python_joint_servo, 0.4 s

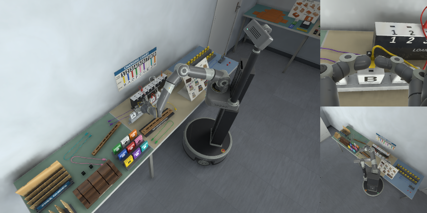R joints -18 65 33 83 100 -96 72, 752 260 141, 76 -50 -42, -53 -85 4, 5, tips 0 -17 158, 30 109 170, 0 12 161, -30 115 165. Torso joints 798. Base. Camera 295 1301 1442, 15 -63 -76, -97 -23 0
arm.servo_j([-0.309, 1.143, 0.578, 1.447, 1.737, -1.670, 1.249])
arm.gripper.move(0.005)
arm.move_thumb(0.000, -0.017, 0.158)
arm.move_index(0.030, 0.109, 0.170)
arm.move_middle(0.000, 0.012, 0.161)
arm.move_ring(-0.030, 0.115, 0.165)
torso.move(0.798)
base.move(0.000, 0.000, 0.000)

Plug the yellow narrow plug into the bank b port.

arm.servo_j([-0.306, 1.144, 0.567, 1.480, 1.684, -1.647, 1.278])
arm.gripper.move(0.000)
arm.move_thumb(0.000, -0.012, 0.155)
arm.move_index(0.030, 0.114, 0.166)
arm.move_middle(0.000, 0.005, 0.157)
arm.move_ring(-0.030, 0.117, 0.165)
base.move(0.000, 0.000, 0.001)
